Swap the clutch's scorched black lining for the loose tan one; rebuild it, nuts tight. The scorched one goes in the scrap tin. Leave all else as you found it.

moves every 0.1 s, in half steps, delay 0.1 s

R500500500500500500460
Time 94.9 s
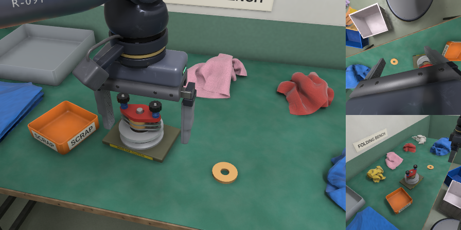C539 R488578335500600501403499526110e428505278

R501500504500508500460
R500500514500520500460
R501500529500544500460
R503500545500570500460
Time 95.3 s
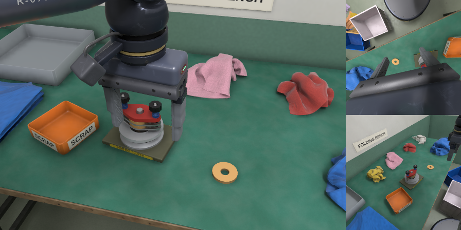C539 R488578338500600501409500542077e429505280

R503502556500586500465
R503502562500596500500
R502502565502602499500
R502502565502600499500
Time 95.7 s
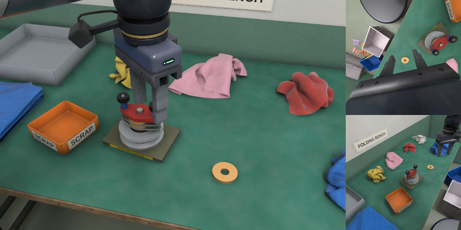C539 R488578351500600500457500590042e435506288

R502502565500602500500
R504502564500604500500
R504502564502602499500
R502502565502600499500
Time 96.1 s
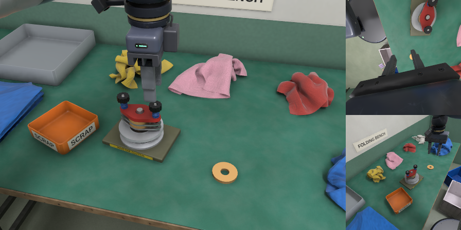C539 R489579365500600500532500595042e441509298

R504504564502602499500
R503506562502602499500
R503514556502602499500
R502526550502600499500
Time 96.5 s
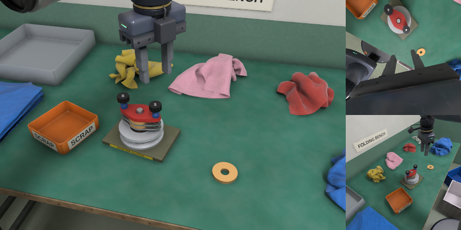C539 R489581379500600500589500546042e445513308

R503542542502598499500
R502556533502594499500
R501554519502574499500
R500540507502546499500
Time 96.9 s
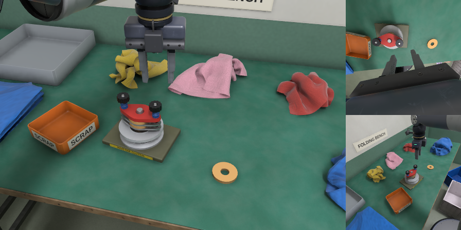C539 R490591387500600500598500482042e448517315

R500522500500524500500
R499508498
hold
hold
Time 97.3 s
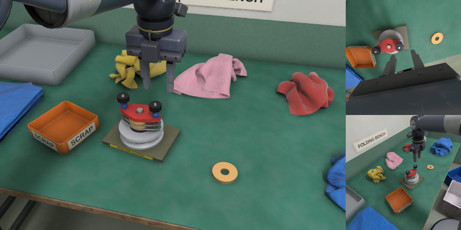C539 R490594387500600499596500472042e449518316

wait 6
R500498497
hold
hold
R499500498
R494506502
R490512507502498499500
R488528511500496500500
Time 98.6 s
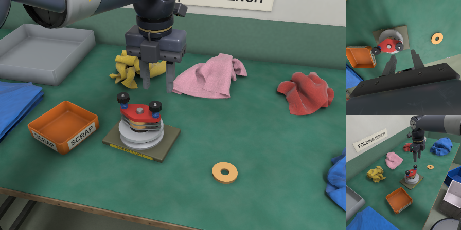C539 R489595387500600500596500472042e448518317

R490544510500496500500
R495552506
R497550500
R499538498
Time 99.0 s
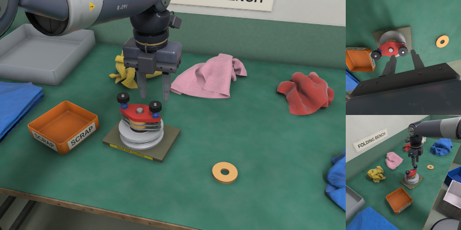C539 R487605389500600500597500474042e449520320

R499524498
R499510498
hold
hold
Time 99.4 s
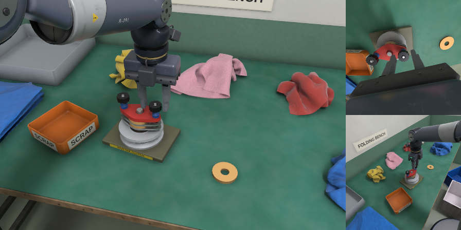C539 R487609389500600500597500474042e450520321

R502498499500500500460
R502500499500500500460
R500500497500500500463
hold
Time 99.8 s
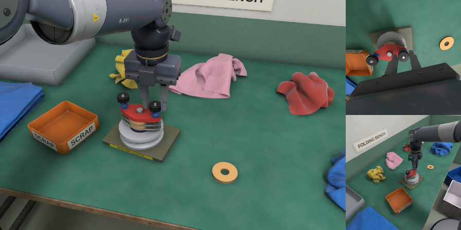C539 R487609389500600500597500474029e450520321

hold
hold
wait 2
R499498498500450500500
R499498498500400500500
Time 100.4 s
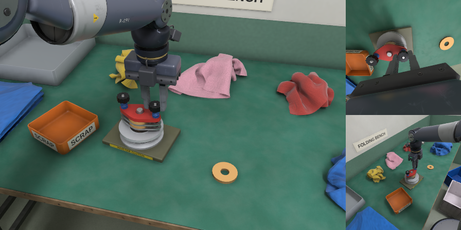C539 R487609389500600500599500487028e450520321

R499498498498380501500
R499498498498380501500
R499498498498380501500
R499498498500382503500
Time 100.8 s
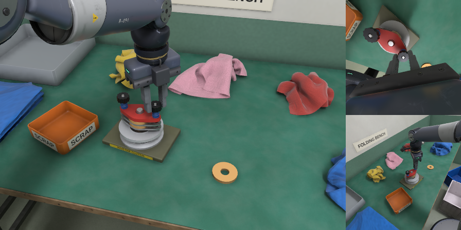C539 R487609389501600500572499569028e450520321

R499498498500380503500
R499498498498382501500
R499498498498380501500
R499498498498380501500
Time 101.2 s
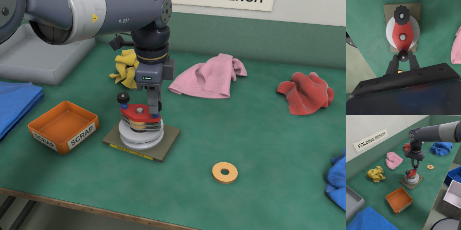C539 R487609389500600501491499600028e450520320

R499498498498382501500
R499498498497382500500
R499498498497380500500
R499498498497382500500
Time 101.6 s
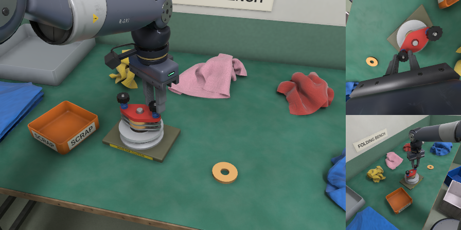C539 R487609389500600501417500555028e450520320

R499498498497382500500
R499498498497380500500
R499498498498380501500
R499498498500380500500
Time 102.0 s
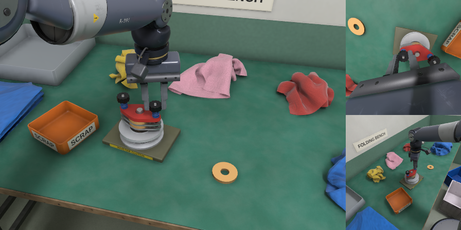C539 R487609389500600500405500470028e450520321

R499498498500382500500
R499498498498380501500
R499498498498380501500
R499498498498382501500
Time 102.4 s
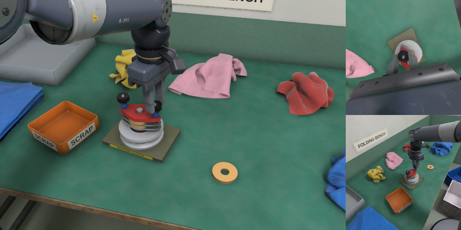C539 R487609389500600500464500407028e450520320

R499498498498382501500
R499498498498380501500
R499498498498382501500
R499498498498388501500
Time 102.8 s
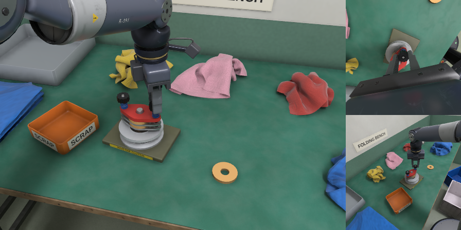C539 R487609389500600501549501413028e450520320

R499498498497428500500
hold
R499498498500496500500
hold
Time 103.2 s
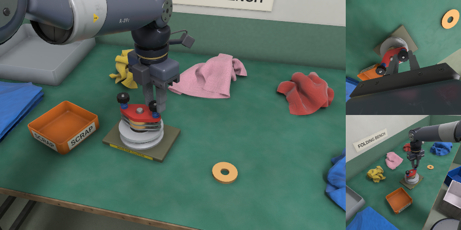C539 R487609389500600500574500432028e450520320

hold
R499498498500500500510
R499498498500500500508
hold
hold
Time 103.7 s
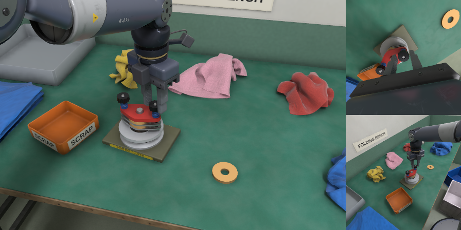C539 R487609389500600500574500433036e450520321

R502500499500508500500
R502500499500550500500
R500500497500594500500
R500498497502614499500
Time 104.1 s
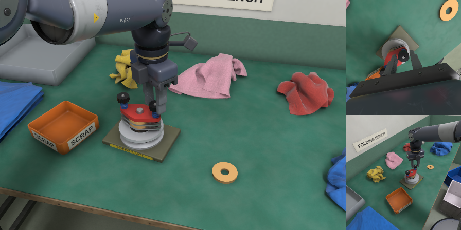C539 R487609389500600500545500411036e450520321

R499498498502620499500
R499498498500622500500
R499498498500620500500
R502500499500618500500
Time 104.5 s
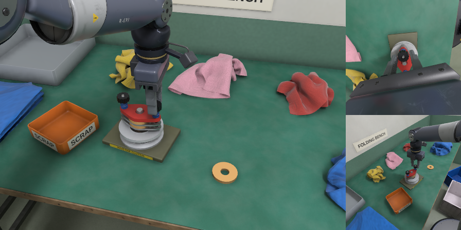C539 R487609389500600500458500409036e450520321

R500500497500618500500
R499498498502618499500
R499498498500620497500
R499498498500620500500
